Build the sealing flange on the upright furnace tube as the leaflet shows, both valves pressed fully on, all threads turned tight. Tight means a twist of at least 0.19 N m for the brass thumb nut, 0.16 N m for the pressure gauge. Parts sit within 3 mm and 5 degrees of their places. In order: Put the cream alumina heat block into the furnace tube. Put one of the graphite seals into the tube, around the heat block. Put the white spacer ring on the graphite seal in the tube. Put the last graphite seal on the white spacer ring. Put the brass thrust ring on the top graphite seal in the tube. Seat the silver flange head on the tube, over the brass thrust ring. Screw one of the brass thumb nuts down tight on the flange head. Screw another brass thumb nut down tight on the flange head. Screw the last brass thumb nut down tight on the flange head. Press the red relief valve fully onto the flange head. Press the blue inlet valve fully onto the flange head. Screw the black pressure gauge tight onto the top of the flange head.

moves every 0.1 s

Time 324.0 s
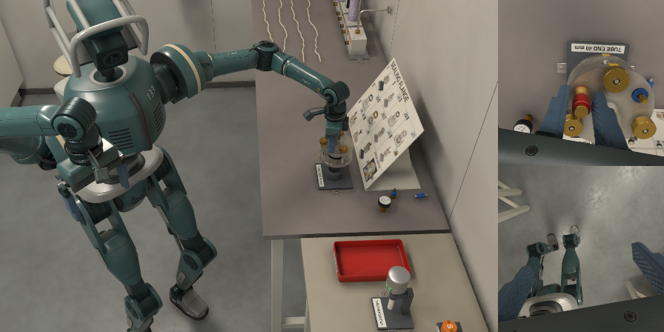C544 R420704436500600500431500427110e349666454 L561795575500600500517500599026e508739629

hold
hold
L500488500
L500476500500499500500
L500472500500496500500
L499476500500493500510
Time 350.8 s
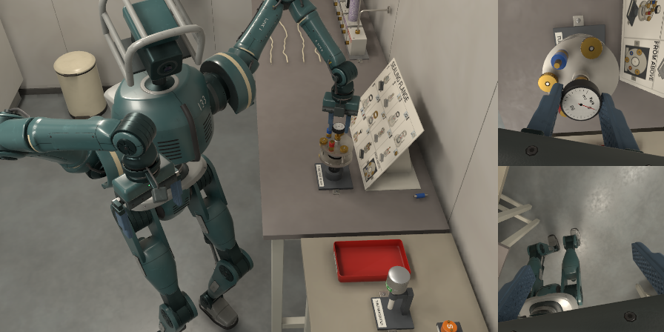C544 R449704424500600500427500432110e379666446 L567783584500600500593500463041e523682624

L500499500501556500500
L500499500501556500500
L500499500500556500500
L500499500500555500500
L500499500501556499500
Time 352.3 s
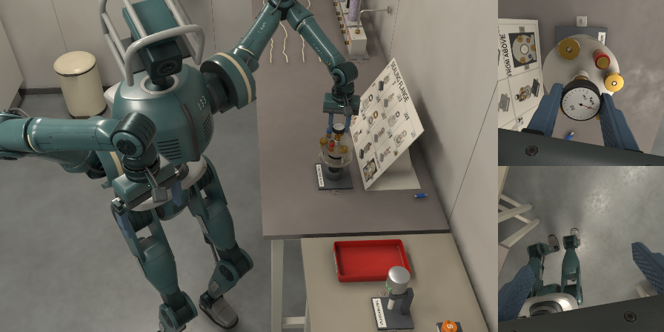C544 R449704424500600500427500432110e379666446 L567783584499600500404499528041e521694633

L500499500500557499500e498507504
L500499500500556499500
L501499500500556499500
L501499500500557499500
L501499500500556499500
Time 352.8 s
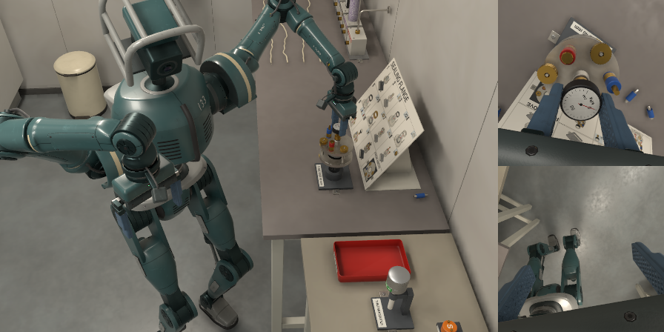C544 R449704424500600500427500432110e379666446 L567784584499600500474499596041e521697635

L501499500500556499500
L500498500500556499500
L500498500500553499500
L500498500500534499500
Le498503502
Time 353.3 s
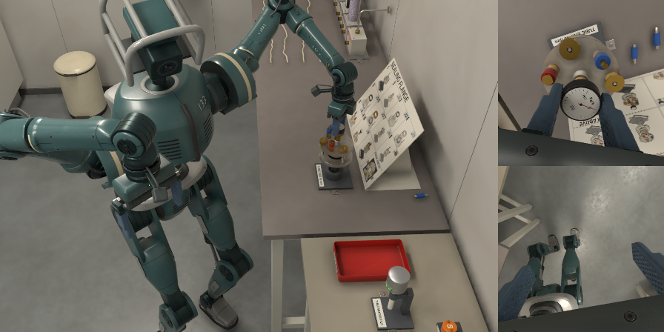C544 R449704424500600500427500432110e379666446 L567784584500600500551500586041e521698635

L501498500500502500500
hold
hold
L500498500500500499510
hold
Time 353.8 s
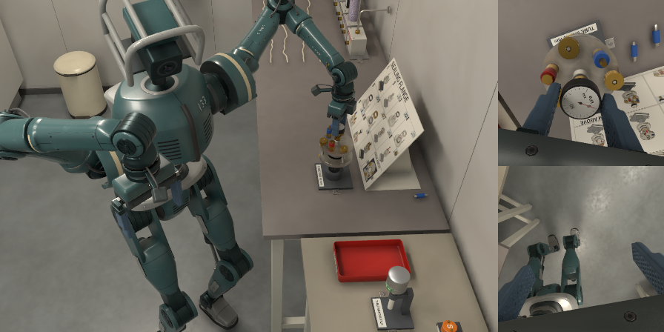C544 R449704424500600500427500432110e379666446 L567783584501600500552499586050e521699636

hold
L500501500
L500501500500496501500
L500501500499477501500
L500500500499457500500
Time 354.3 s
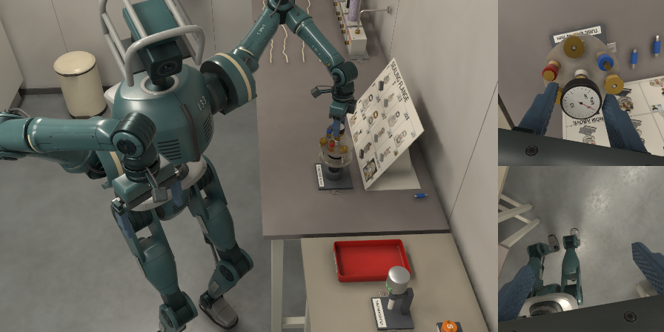C544 R449704424500600500427500432110e379666446 L567783584500600500532500595051e521699636

L500500501500446500500
L499500500500444500500
L500500500500443500500
L500500500500444500500e501498499
L500500500500445500500
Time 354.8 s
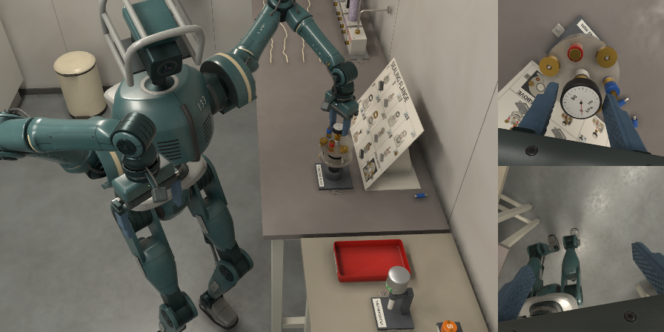C544 R449704424500600500427500432110e379666446 L567783584500600500437500577051e521696634

L500500500499444500500
L500500500499444500500
L500500500500444500500
L500500500500444500500
L500499500500444500500e500496498
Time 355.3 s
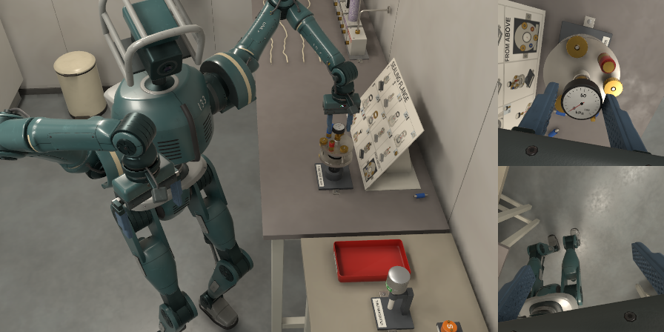C544 R449704424500600500427500432110e379666446 L567783584500600500401500488051e521694633

L500500500500444500500
L500500500500444500500
L500500500500444500500
L500500500500443500500
L500500500500444500500
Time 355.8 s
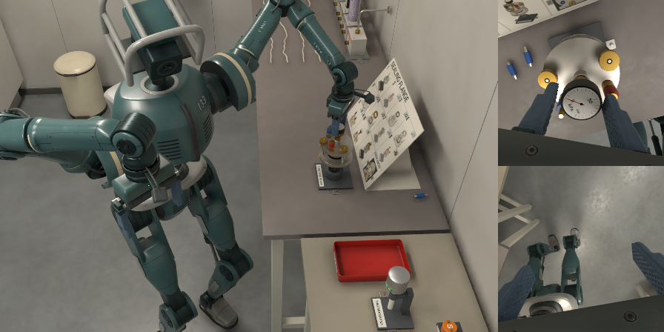C544 R449704424500600500427500432110e379666446 L567783584499600500458500409051e522691631

L500500500500444499500e500494497
L500500500500444499500
L500500500499444500500
L500500500499444500500
L500500500500445500500
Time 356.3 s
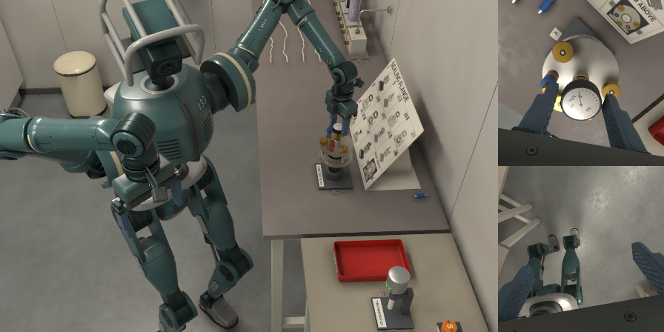C544 R449704424500600500427500432110e379666446 L567783584500600500555500417051e522687628

L500500500500445500500
L500500499500443500500
L500499499499443500500
L500499500499444500500
L500500501500445500500e502490490
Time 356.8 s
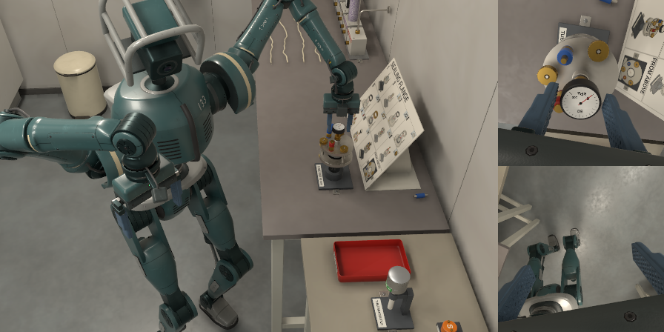C544 R449704424500600500427500432110e379666446 L567783584500600500600500503051e523680623

L500500500500449500500
L500500499499466500500
L500500500500487500500
hold
L500500500500500500460
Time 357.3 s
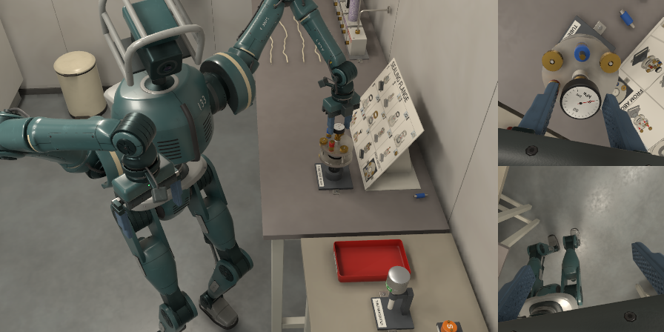C544 R449704424500600500427500432110e379666446 L567783584500600500591500542051e524677620

L500500500500500500460
L500500500500500500460
L500500500500501500460
L500500500500500500490
L500500500500500500490
L500500500500500500490
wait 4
